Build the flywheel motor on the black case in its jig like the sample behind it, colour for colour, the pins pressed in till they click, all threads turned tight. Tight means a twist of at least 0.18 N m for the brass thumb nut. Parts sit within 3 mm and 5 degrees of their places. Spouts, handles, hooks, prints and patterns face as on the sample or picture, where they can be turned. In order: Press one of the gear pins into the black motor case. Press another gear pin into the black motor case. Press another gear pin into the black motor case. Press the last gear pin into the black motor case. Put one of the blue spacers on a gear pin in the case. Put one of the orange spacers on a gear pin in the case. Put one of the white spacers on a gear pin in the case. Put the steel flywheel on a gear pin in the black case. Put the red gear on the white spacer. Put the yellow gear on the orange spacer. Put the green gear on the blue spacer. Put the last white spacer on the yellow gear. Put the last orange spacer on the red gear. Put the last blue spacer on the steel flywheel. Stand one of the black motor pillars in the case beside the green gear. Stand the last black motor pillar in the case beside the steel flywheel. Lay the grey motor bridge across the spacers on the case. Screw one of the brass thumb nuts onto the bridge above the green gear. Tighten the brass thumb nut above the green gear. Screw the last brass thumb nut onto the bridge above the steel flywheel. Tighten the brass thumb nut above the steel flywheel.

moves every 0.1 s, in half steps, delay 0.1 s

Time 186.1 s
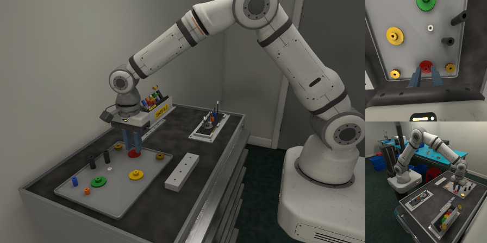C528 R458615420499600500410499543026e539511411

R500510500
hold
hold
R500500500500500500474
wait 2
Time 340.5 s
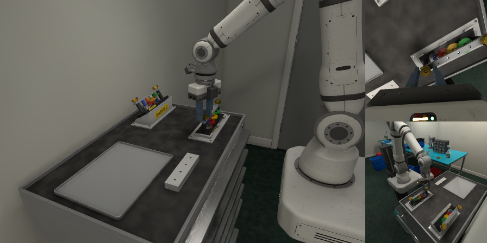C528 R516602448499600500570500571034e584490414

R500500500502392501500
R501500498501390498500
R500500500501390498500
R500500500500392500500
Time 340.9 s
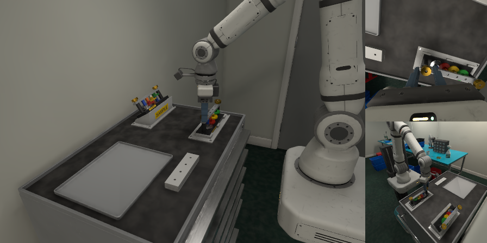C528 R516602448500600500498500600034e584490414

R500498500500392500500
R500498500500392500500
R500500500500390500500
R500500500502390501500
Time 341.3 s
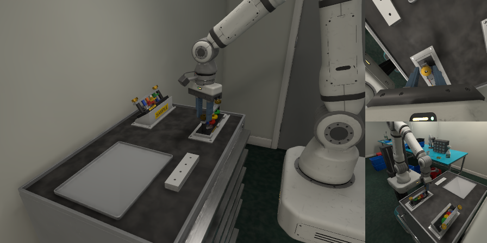C528 R516602448500600500427500568034e584490415

R500500500502392501500
R500500500500392500500
R500500500500394500500
R500500500500402500500
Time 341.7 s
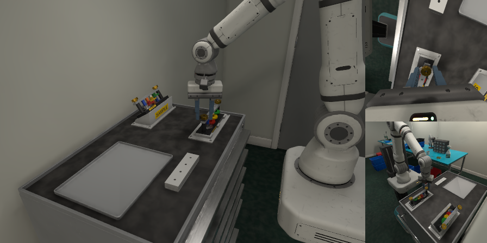C528 R516602448499600500400499495034e584490414

R500498500500418500500
R500500500500450500500
hold
hold
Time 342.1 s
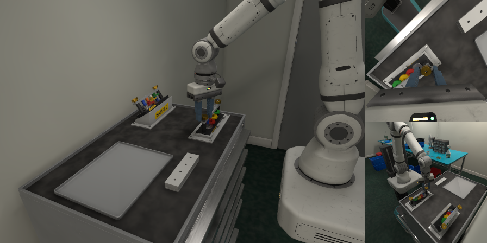C528 R516602448499600500414500449034e584490415

hold
R500498500500500500466
hold
hold
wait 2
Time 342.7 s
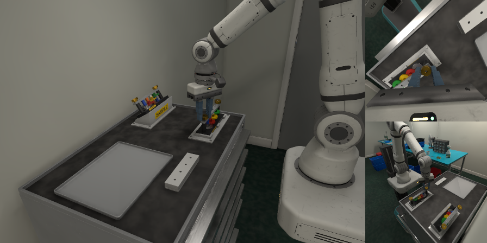C528 R516602448499600500414500449026e584490414

hold
R500500500500518500500
R500500500500550500500
R500500500500580500500
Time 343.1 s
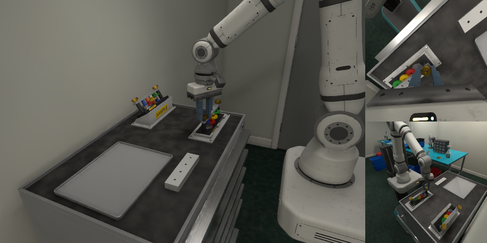C528 R516602448499600500412500453026e584490414

R500500500500598500500
R500500500500606500500
R500500500500608500500
R500500500500608500500
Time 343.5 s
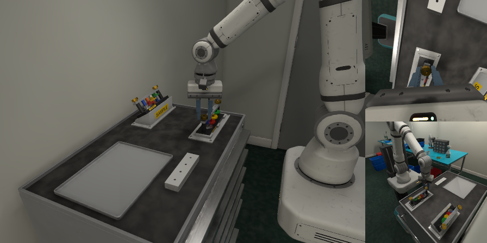C528 R516602448499600500402499518026e584490414

R500500500500608500500
R500500500500610500500
R500502500500610500500
R500502500499608502500
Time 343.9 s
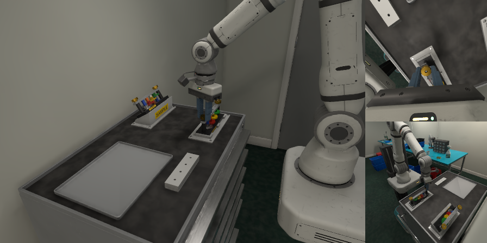C528 R516602448500600501444499583026e584490414

R500502500499608502500
R500502500500610500500
R500502500500610500500
R500502500499608502500
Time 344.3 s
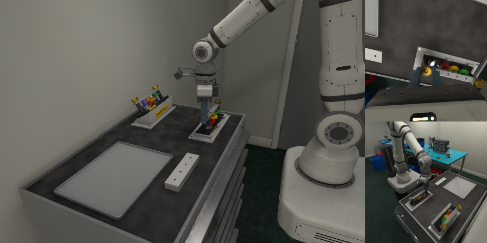C528 R516602448500600501520499598026e584490414

R500502500499608502500
R500502500497610501500
R500502500497610501500
R500502500499608502500
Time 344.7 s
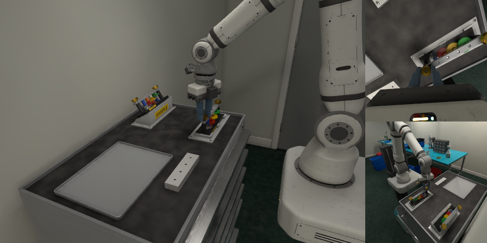C528 R516602448500600501584500554026e584490414

R500502500500608500500
R500502500499610502500
R500502500499610502500
R500502500499610502500
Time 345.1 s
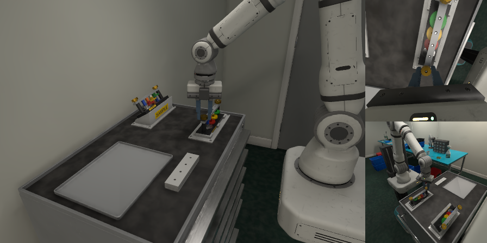C528 R516602448500600501597500477025e584490414

R500502500499608502500
R500502500499608502500
R500502500500610500500
R500502500500604500500
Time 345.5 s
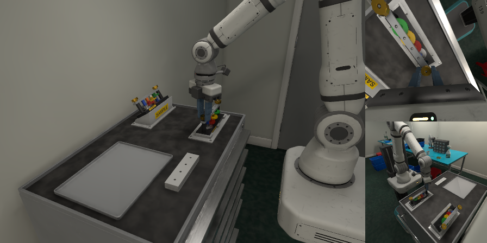C528 R516602448500600500551501414025e584490415

R500502500500592500500
R500502500500566500510
R500502500500532500509
hold
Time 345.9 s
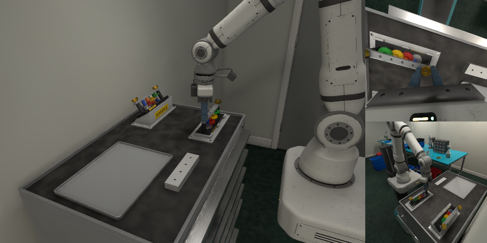C528 R516602448500600500489500401025e584490415

hold
hold
hold
R500498500500482500500
R500500500500450500500
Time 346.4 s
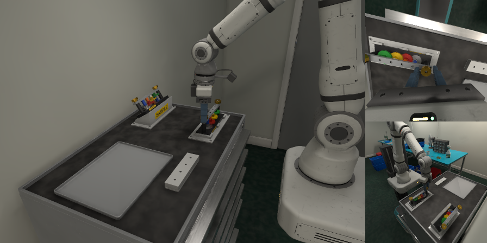C528 R516603448500600500485500401034e584490415

R500500500500422500500
R500500500500404500500
R500498500500394500500
R502500501500392500500
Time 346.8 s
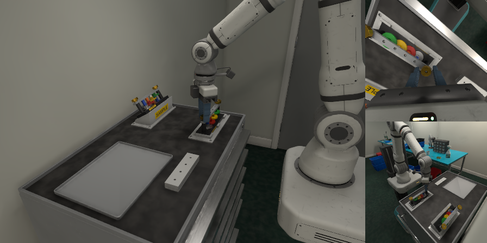C528 R516603448500600500535500406034e584490415

R502500501500392500500
R500500500500390500500
R500500500500390500500
R500500500500392500500
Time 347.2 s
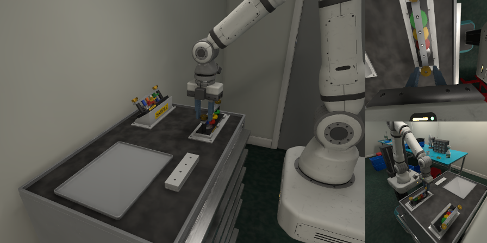C528 R516603448500600500592501460034e584490415

R500500500500392500500
R500500500500390500500
R500500500500390500500
R500500500500392500500
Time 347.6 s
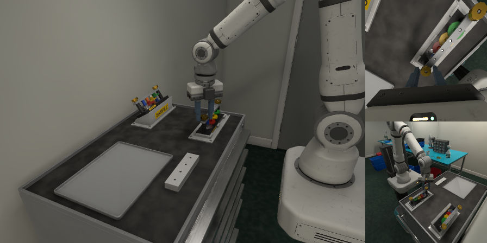C528 R516603448499600500592501538034e584490415

R500498500502392501500
R500498500502392501500
R501500498501390498500
R500500500501390498500
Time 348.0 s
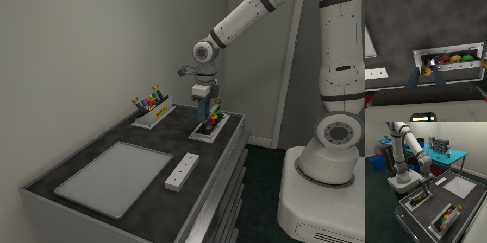C528 R516602448499600501537500593034e584490414

R500500500500392500500
R500500500500392500500
R500500500500392500500
R500500500502390501500
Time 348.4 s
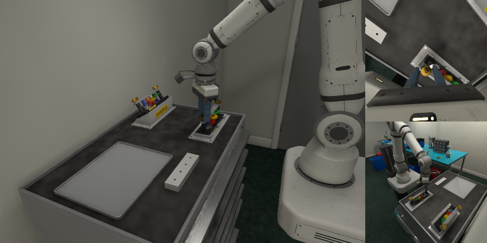C528 R516603448500600500459500591034e584490415

R500500500502390501500
R502498501500392500500
R500500500501392498500
R500500500500392500500
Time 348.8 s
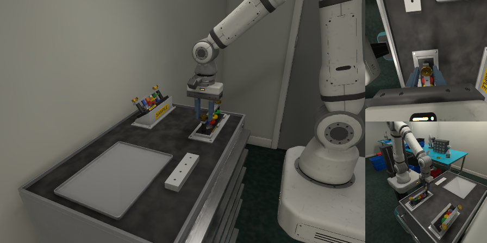C528 R516603448499600500406499534034e584490415

R500500500500396500500
R500498500500408500500
R500500500500434500500
R500500500500468500500
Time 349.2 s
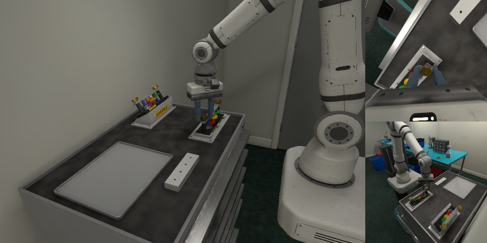C528 R516603448500600500408500461034e584490415

hold
hold
R500500500500500500466
hold
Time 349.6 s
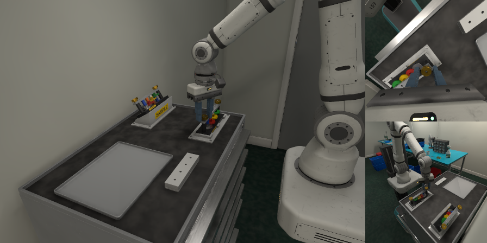C528 R516603448500600500414500449034e584490415

hold
hold
hold
hold
R500500500500506500500
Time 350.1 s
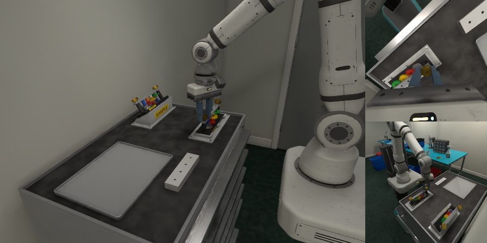C528 R516603448500600500414500449026e584490415

R500500500500534500500
R500500500500564500500
R500500500500588500500
R500500500500600500500
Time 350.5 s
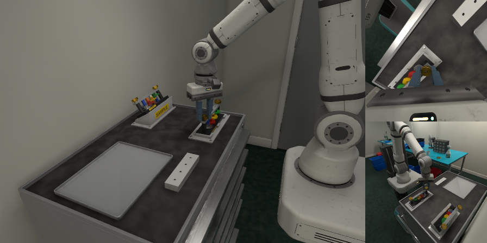C528 R516603448500600500405500470026e584490415

R500500500500604500500
R500500500500606500500
R500500500500606500500
R500500500500606500500
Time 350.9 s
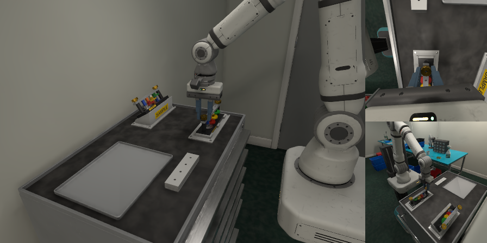C528 R516603448500600500410500544026e584490415

R500500500500606500500
R500500500499608502500
R500500500499608502500
R500500500500606500500
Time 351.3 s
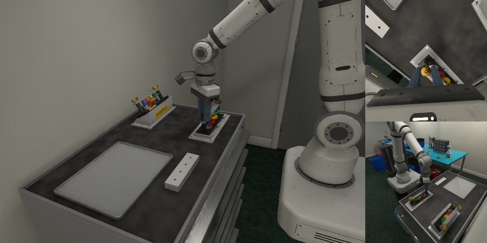C528 R516603448500600500467500594026e584490415

R500500500500606500500
R500500500500606500500
R500500500500606500500
R500500500500606500500
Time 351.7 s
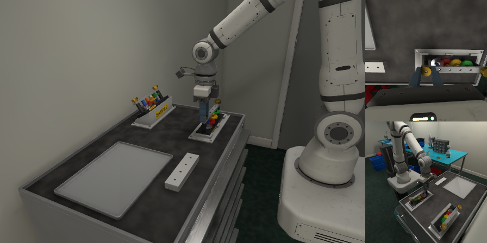C528 R516603448500600501543500590026e584490415

R500500500500606500500
R500500500500606500500
R500500500499608502500
R500500500499608502500
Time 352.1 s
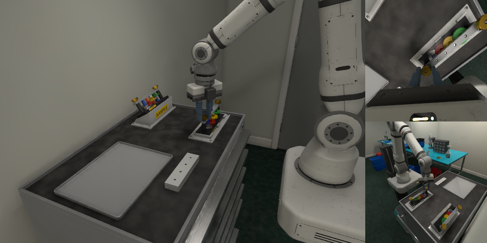C528 R516603448500600501594500534026e584490415

R500500500499606502500
R500500500499604502500
R500500500499596502500
R500500500499584502500
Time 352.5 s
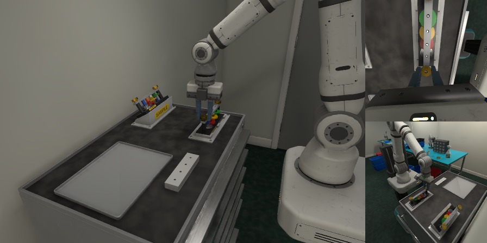C528 R516603448500600501591500458026e584490415

R500500500500566500500
R500500500500548500500
R500500500500532500500
R500500500500520500500
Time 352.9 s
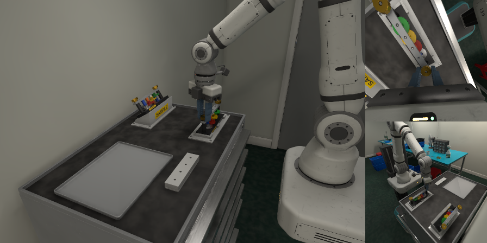C528 R516603448500600500560500420026e584490415

R500500500500514500500
R500500500500512500500
hold
hold
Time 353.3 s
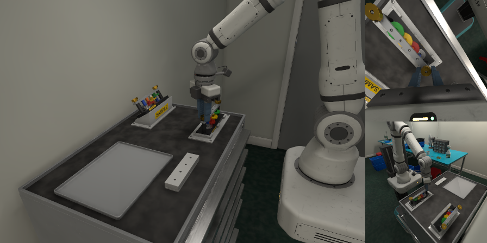C528 R516603448500600500550500413026e584490415

R500500500499508502500
R500500500499514502500
R500500500500514500500
R500500500500512500500
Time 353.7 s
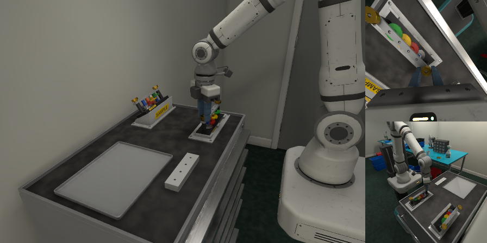C528 R516603448499600500545500411026e584490415

hold
hold
R500500500500502500510
hold
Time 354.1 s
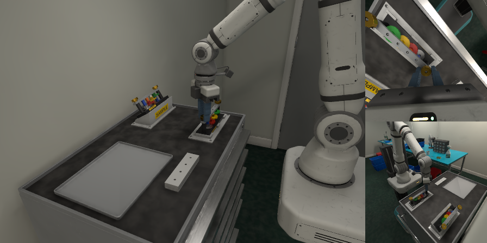C528 R516603448500600500541500409026e584490415

hold
hold
hold
hold
R502488501
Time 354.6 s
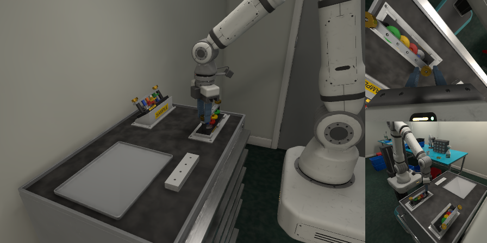C528 R516603448500600500540500408036e584490415

R503472499500500500540
R505446497502500501540
R508424496500500500540
R515412492500500500540
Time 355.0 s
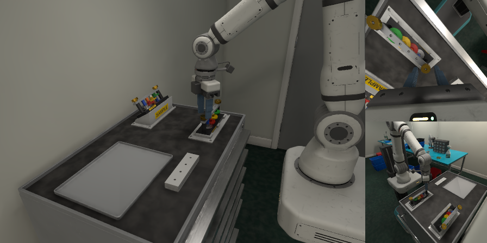C528 R517597448499600501540501408046e587489413

R522412490500500500540
R529422486500500500540
R532436485500500500537
R529458488
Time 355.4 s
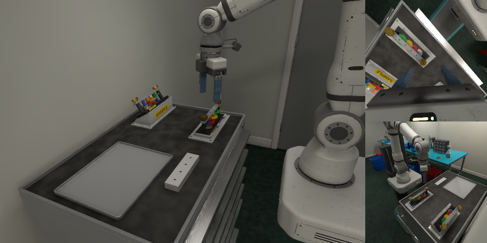C528 R521579445499600501540501408082e599487407

R519478491
R510492495
hold
R500500500
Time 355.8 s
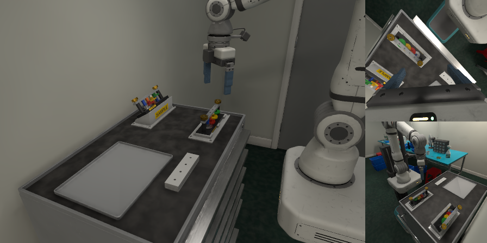C528 R525573443499600501540501408110e606487404

hold
hold
hold
hold
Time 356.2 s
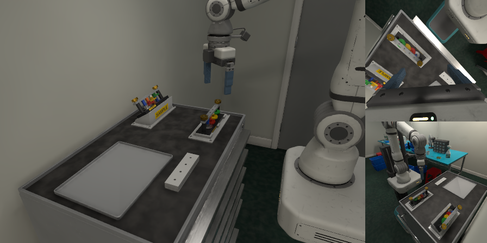C528 R525573443499600501540501408110e605487404

hold
hold
hold
hold
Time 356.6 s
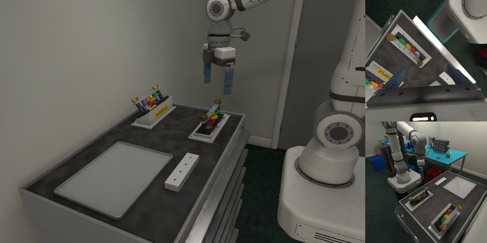C528 R525573443499600501540501408110e605487404

hold
hold
hold
hold
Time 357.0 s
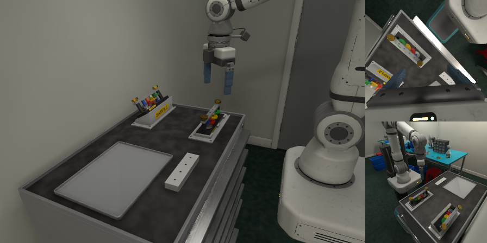C528 R525573443499600501540501408110e605487404

done
